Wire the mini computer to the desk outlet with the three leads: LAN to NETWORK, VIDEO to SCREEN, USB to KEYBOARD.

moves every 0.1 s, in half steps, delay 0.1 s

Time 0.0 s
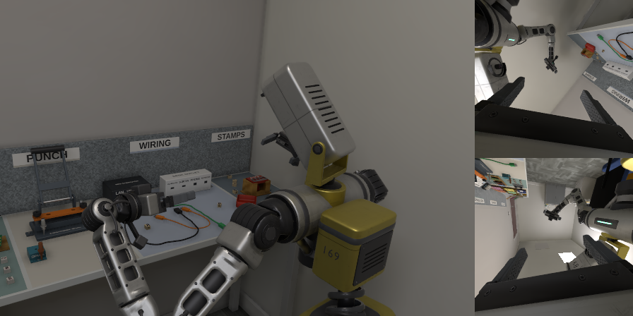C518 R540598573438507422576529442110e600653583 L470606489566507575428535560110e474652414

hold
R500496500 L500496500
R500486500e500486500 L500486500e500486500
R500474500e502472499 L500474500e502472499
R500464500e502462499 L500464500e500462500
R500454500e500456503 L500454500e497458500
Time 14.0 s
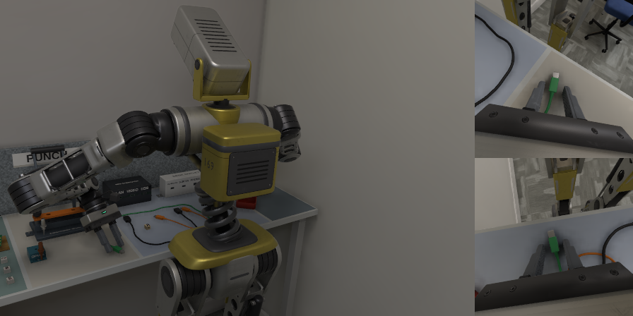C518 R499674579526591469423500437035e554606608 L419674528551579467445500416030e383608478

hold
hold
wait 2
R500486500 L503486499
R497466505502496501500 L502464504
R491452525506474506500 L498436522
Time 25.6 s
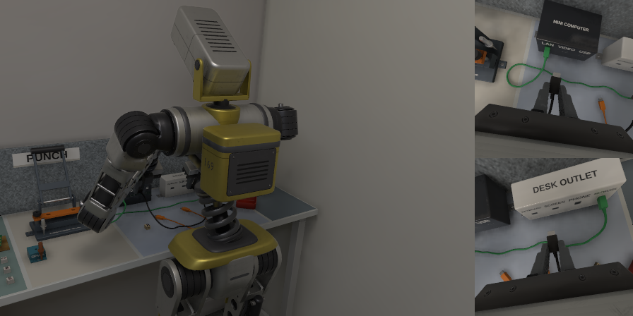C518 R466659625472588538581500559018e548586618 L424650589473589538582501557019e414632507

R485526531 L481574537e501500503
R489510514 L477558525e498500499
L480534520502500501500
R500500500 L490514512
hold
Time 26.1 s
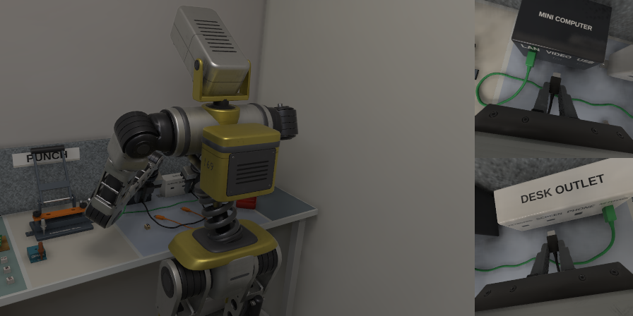C518 R464665632472588538581500559018e545588618 L421665600473589538581500558019e416632512

hold
R497500508 L491502506503500502500
R495502518 L484502514505500503500
R490502522502500501500 L482502517503500502500
R490500520 L484500518
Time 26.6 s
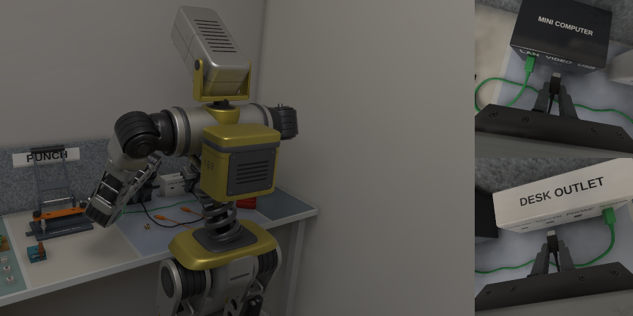C518 R463666634472588538581500559018e544588618 L419666602471587540581500558019e416631512

R489500517 L486500517
R487500516 L487500516
R489500517 L487500516
R487502520 L483500522
R484502525 L477500528
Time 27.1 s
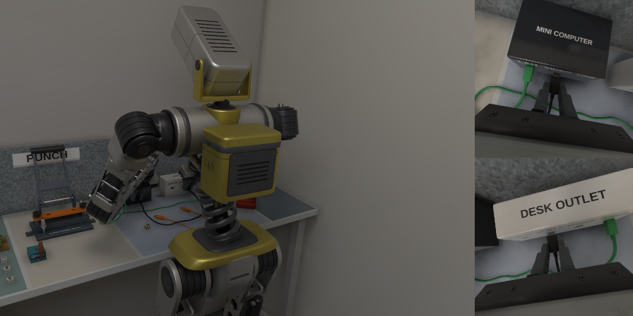C518 R461665638472588538581500559018e542588618 L416666605472588539581500558019e415630515

R482502529 L474500533
R482502529 L473500535
hold
hold
L483500522
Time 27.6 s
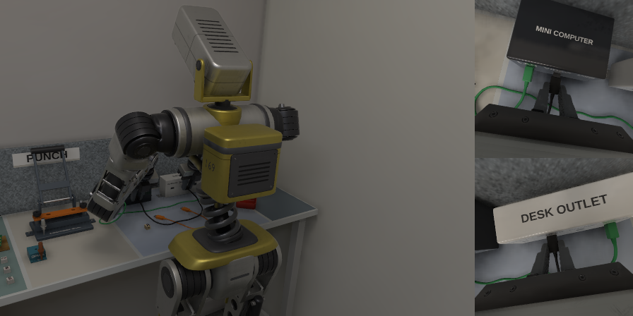C518 R460665639473589537581500559018e540588618 L416666605473589537582501558019e415629516

L491500511
L496500502
L502498497
L502500494
R485502524 L498502496
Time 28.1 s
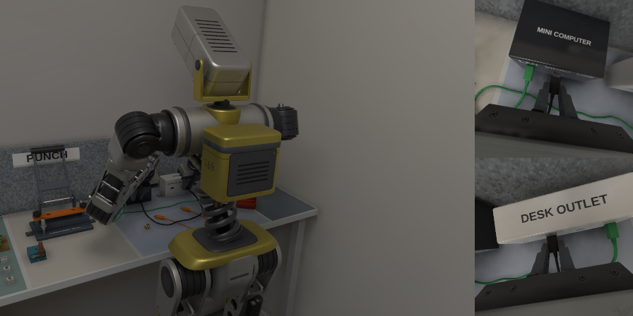C518 R460665639473589537581500559018e540588618 L417665604471587541581500558019e415631514

L497502501500500500500
hold
hold
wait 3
L497506505
L496506507
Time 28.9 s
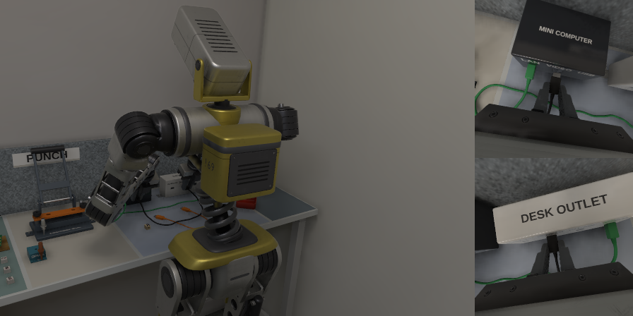C518 R460665639473589537581500559018e540588618 L417665604471587541581500558019e415631513

hold
hold
hold
L498506503
L497508505
L493506510
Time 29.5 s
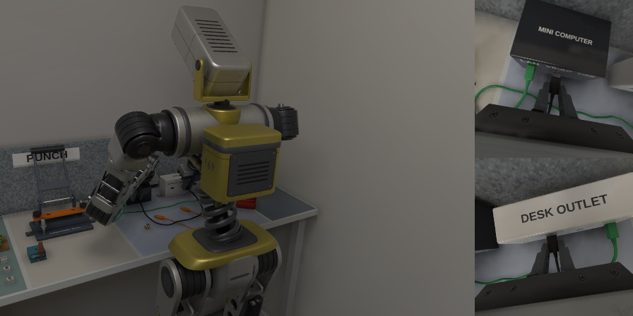C518 R460665639473589537581500559018e540588618 L416665604471586541581500558019e415631513

L489504514
L485502519
L483502522
L480502527
L478502531
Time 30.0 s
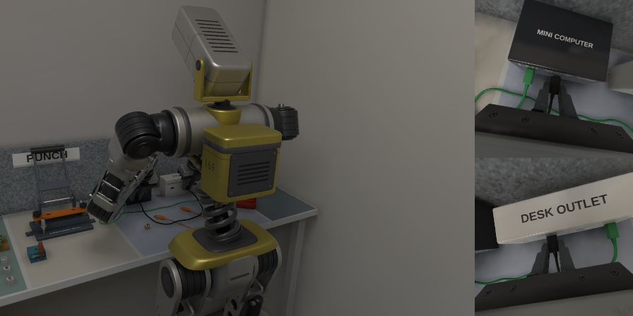C518 R460665639473589537581500559018e540588618 L415666606471587539581500558019e416630515

hold
hold
R491502513 L487504516
R497502505 L496504507
R503502499 L499504502
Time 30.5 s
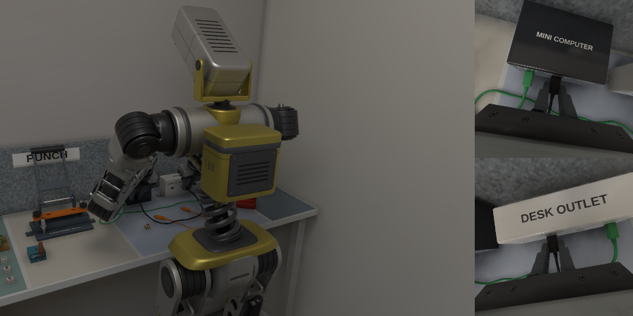C518 R460665639473589538581500559018e540588618 L415666607472588539581500558019e416629516

R505502496 L501502498
L502502497
hold
hold
R503500499498500499519 L500502500498500499519
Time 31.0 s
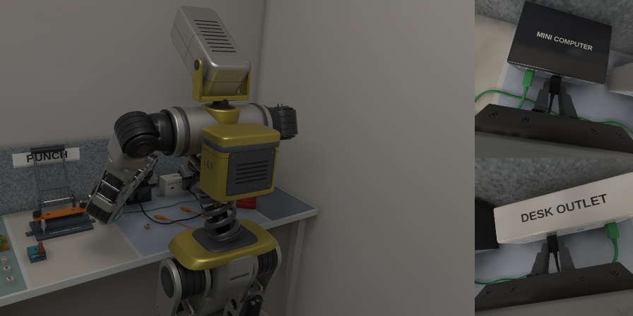C518 R460666639472588539581500559018e542588618 L415666607471586541581500558019e416630514

R501498498 L499498502e492494505
R504482493 L501480498500502500500
R507464481501498498500 L502458489500506500500
R515458450501488498500 L499432483500514500500
R520462420500476500500 L492410483500524500500
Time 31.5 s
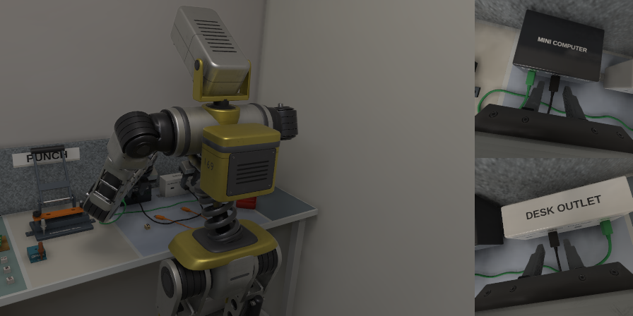C518 R461660636472588538580500560037e543586618 L415659605473587541583500556038e414629515

R522482403500468500500 L482400484498530499500
R519502396500464500509 L475398484498532499500
R516520401498468499500 L471398486498532499500
R512532415498474499500e499518494 L467398488498530499500
R504538450500486500500e492518497 L467400488497530501500
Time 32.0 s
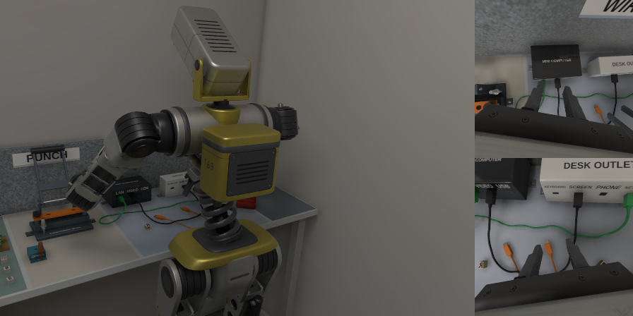C518 R467659609462588528559500581046e551586617 L409632601486587547596500530038e402622515

R499536480 L470408488497528501500e457448515
R498522496 L475426491498518499500e460450507
L483448494500508500500e467458503
L492474497e481476500
hold
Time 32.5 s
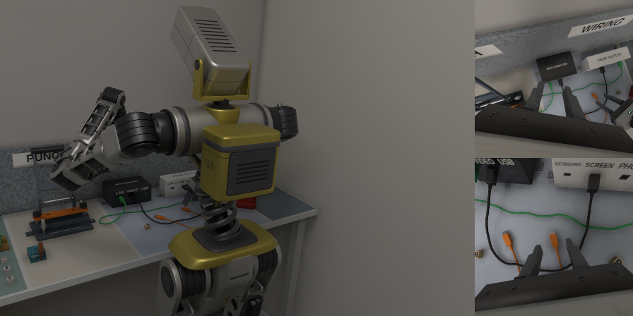C518 R467665605461588527556500583046e549589617 L402611598494588548599500512038e391608517

hold
L500502500
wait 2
L501500498
L501498498
R500500500500498500500
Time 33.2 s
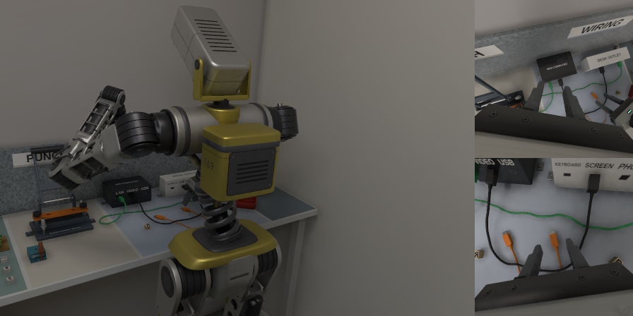C518 R467665605461588527556500583046e549589617 L403611598494588547599500513038e390607517

hold
hold
R497510501500498500489
R494522501500496500500
R493532503500496500500
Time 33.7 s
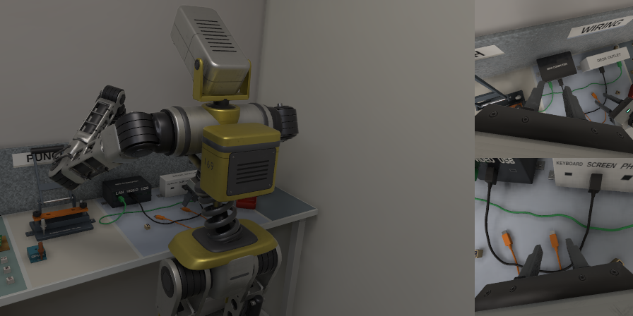C518 R466667605461588526554500584046e549589617 L403611598494588547599500513038e390607517

R494536506500496500500
R495530504
R496520502
R497510501
hold
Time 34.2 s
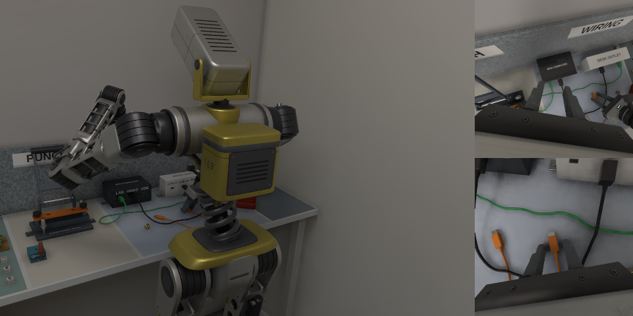C518 R465674606460588525552500585035e547593616 L403611598494588547599500513038e390607517

R499502502500500500465
hold
hold
L500500500
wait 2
R502486501
R501468503
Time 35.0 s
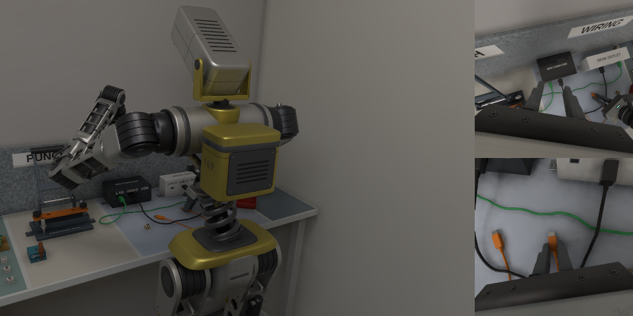C518 R464674606460588525552500585014e547593616 L403611598494588548599500513038e390607517

R498446503500508500500
R496430507500518500500
R490426520500526500500
R482438531500530500500
R472480544500532500500
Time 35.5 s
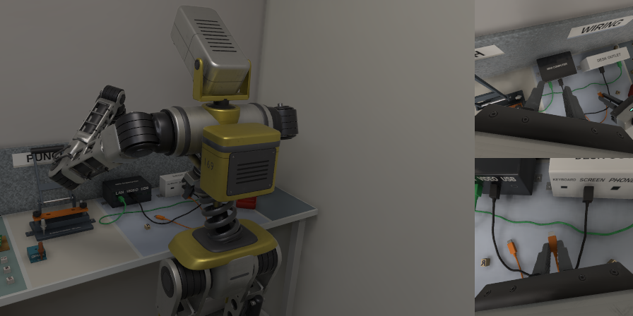C518 R464659608463588530562500578014e547587618 L403611598494588548599500513038e390607517

R465522554500532500500
R464540553500526500500
R468540546502518501500
R474530536502510501500
R482520524
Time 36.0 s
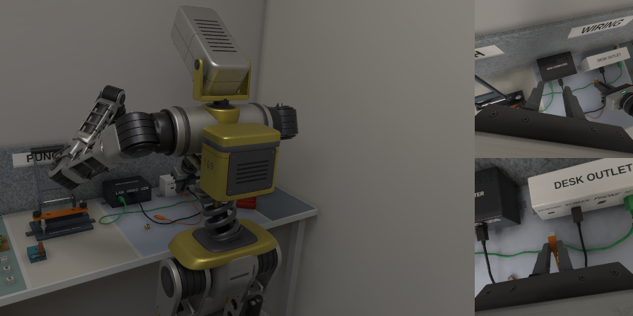C518 R455662621472588538580500560014e536590617 L403611598494588547599500513038e390607517

R492508512
hold
hold
R500500500
R499500502
R498500506
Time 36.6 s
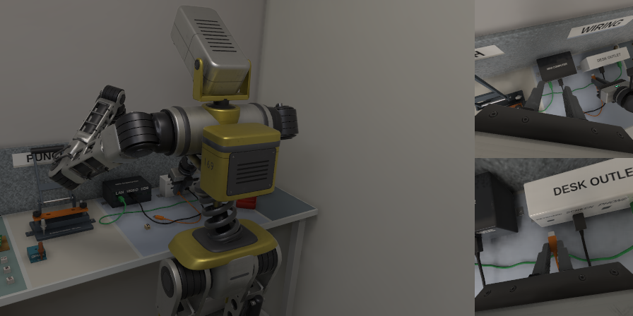C518 R453665625472588539581500559014e534591617 L403611598494588548599500513038e390607517

R498502511
R496502514
R495502516502500501500
R493500515
R491500513
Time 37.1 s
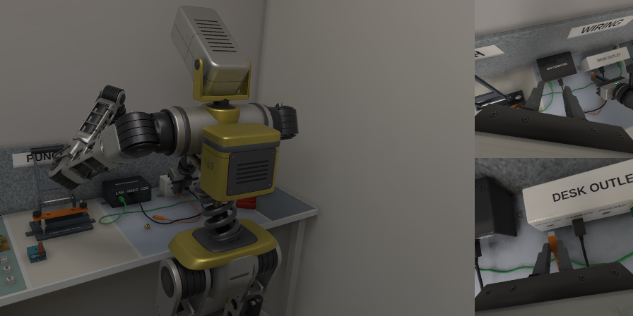C518 R452665628472588539581500559014e534591617 L403611598494588547599500513038e390607517

R490500512
R489500514
R489500514
R488500518
R485502524
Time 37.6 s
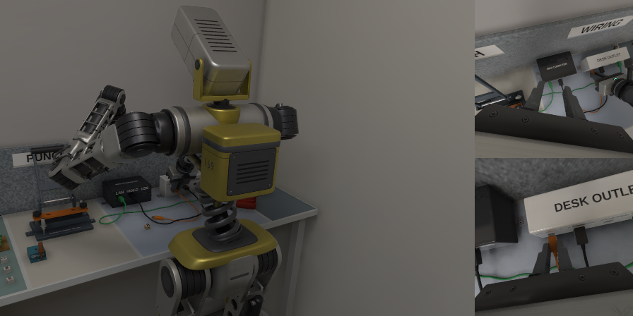C518 R450665631472588539581500559014e532591617 L403611597494588548599500513038e390607517

R484502525
R486502522
hold
hold
R494502513
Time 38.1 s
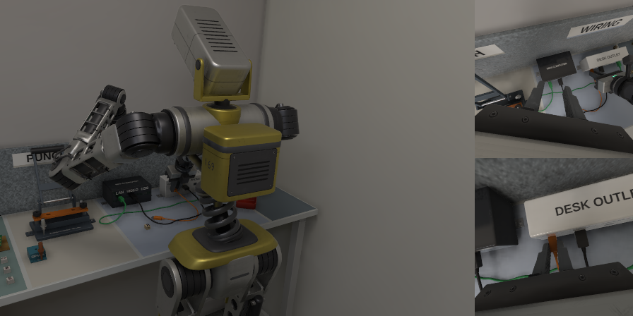C518 R449665632473589538581499558014e530591617 L403610597494588548599500513038e390607517

R498502506
R503500499
R505500496
hold
R505500496
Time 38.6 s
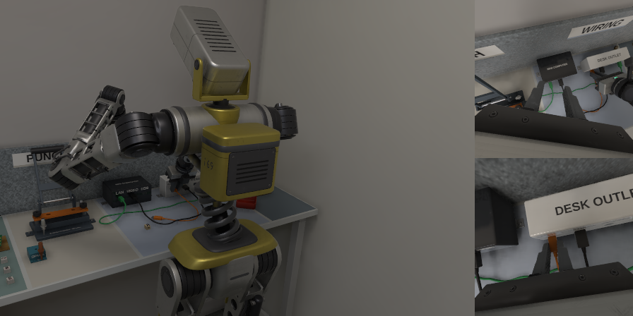C518 R449665632472587539581500559014e531591617 L402611598494588547599500513038e390607517

hold
hold
R504500498498500499519
R501498498
R503480495
R505464484500498500500
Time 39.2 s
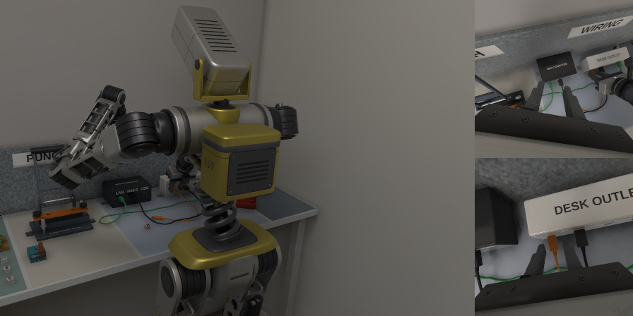C518 R449665631472588539581500559033e532591617 L403611598494588548599500513038e390607517

R506456461500488500500
R503456440500478500500
R500470433500470500500
R497482434500464500504
R497492434500462500500
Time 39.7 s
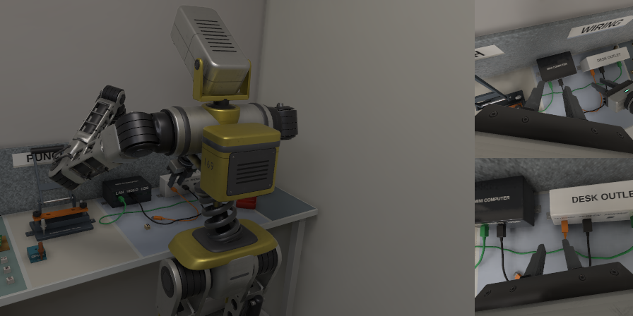C518 R450655618465588533569500573033e536586618 L403611598494588548599500513038e390607517

R495494435500462500500
R493496434500464500500
R493496434498464499500
R493498434498464499500
R493502434500464500500
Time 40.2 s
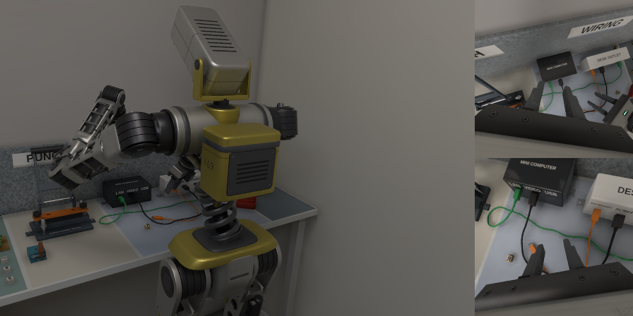C518 R448653600456588519539500592037e536585619 L403611598494588547599500513038e390607517

R492512431500468500500
R490520434500476500500
R490528456500486500500
R490530482
R495520497
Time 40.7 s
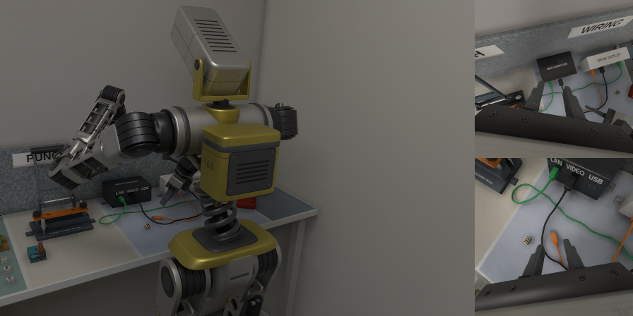C518 R446658584453588509517500598037e530588618 L403611598494588547599500513038e390607517

hold
hold
R497510501500498500490
R494522501500496500500
R492536502500494500500
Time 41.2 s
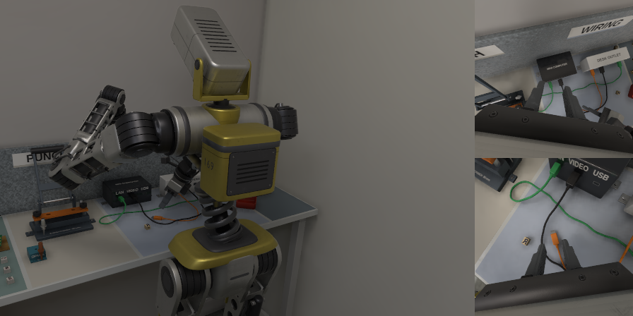C518 R445661584452588508516500599027e529590617 L403611598494588548599500513038e390607517

R489546502500492500500
R489546502500494500500
R490540501
R492530502
R494520501
